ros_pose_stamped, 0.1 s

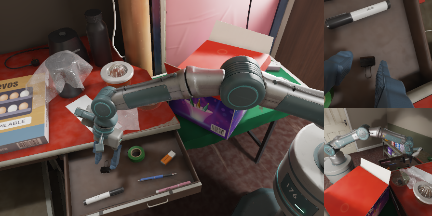R 755 -351 66, 28 6 -96, 74 -65 18, 43. Camera 745 204 850, -26 -64 -72, -92 39 -2
pose: {position: {x: 0.7554, y: -0.3510, z: 0.0659}, orientation: {x: 0.898, y: 0.415, z: 0.141, w: 0.034}}
gripper: {position: 0.0430}

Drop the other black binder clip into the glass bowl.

pose: {position: {x: 0.7559, y: -0.3508, z: 0.0655}, orientation: {x: 0.899, y: 0.415, z: 0.140, w: 0.033}}
